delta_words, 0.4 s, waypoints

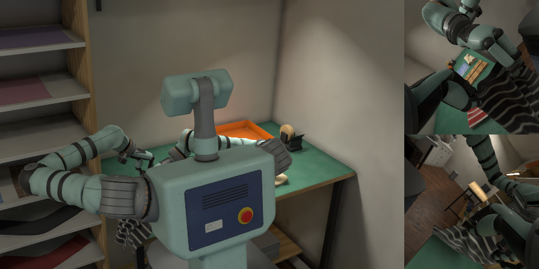R -134 843 1293, -23 96 -12, -85 -26 -46, 0, tips 12 42 103, 17 52 106, 4 53 104. L -173 837 1375, 8 100 4, -88 9 -47, 0, tips 13 -26 104, 17 -38 104, 3 -36 104. Base. Camera 1013, 1 44 90, 100 -2 0

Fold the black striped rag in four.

R right 30 down 29 away 17 tipnear 1 tipleft 2t502512494i500488496m500499499 L right 32 down 29 away 17 tipnear 3 tipleft 6t501484495i499510495m501504497 B500500500
